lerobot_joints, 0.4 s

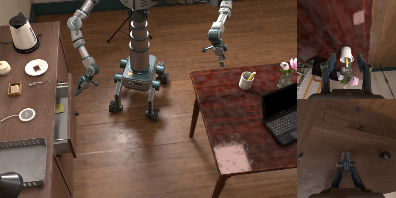R joints 71 25 -110 66 -143 68 -62, 621 -286 100, 43 -50 -76, 76 65 0, 0. L joints 56 95 -57 105 -110 90 -76, 356 635 367, -1 38 -93, -100 -3 -1, 60. Torso joints 331. Base. Camera 1904 500 1834, -61 -13 -78, -22 97 1
{"right_j1.pos": 71.1, "right_j2.pos": 24.8, "right_j3.pos": -110.1, "right_j4.pos": 65.6, "right_j5.pos": -142.6, "right_j6.pos": 68.1, "right_j7.pos": -61.7, "right_grip.pos": 0, "left_j1.pos": 55.9, "left_j2.pos": 95.1, "left_j3.pos": -56.7, "left_j4.pos": 105.1, "left_j5.pos": -110.1, "left_j6.pos": 90.0, "left_j7.pos": -76.2, "left_grip.pos": 63, "t1.pos": 330.5, "forward.pos": 0.0, "left.pos": 0.0, "turn_left.pos": 0.0}

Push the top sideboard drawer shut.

{"right_j1.pos": 71.1, "right_j2.pos": 27.8, "right_j3.pos": -110.1, "right_j4.pos": 57.4, "right_j5.pos": -141.2, "right_j6.pos": 60.3, "right_j7.pos": -68.3, "right_grip.pos": 1, "left_j1.pos": 55.9, "left_j2.pos": 94.9, "left_j3.pos": -56.6, "left_j4.pos": 104.9, "left_j5.pos": -110.0, "left_j6.pos": 90.3, "left_j7.pos": -76.2, "left_grip.pos": 63, "t1.pos": 330.5, "forward.pos": 0.0, "left.pos": -0.1, "turn_left.pos": 0.0}
